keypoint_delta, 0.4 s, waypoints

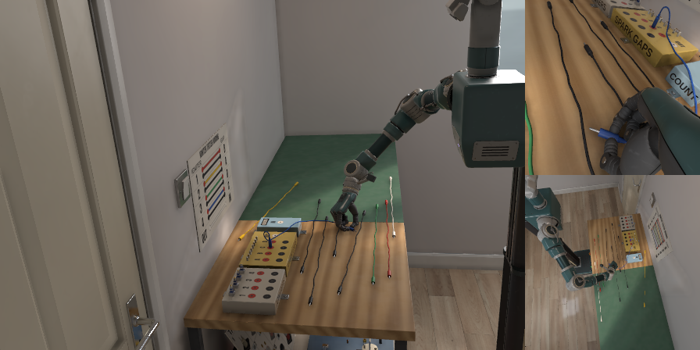R 243 855 1682, 18 94 -29, -85 0 -52, 0, tips 18 35 106, 19 56 108, 6 44 68, -10 40 60, -21 39 55. Base. Camera 851, -3 34 94, 100 8 0

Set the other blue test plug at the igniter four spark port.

R500485500496500498504500502t500503499i500497499m500500498r500502498l500501499 B500499500
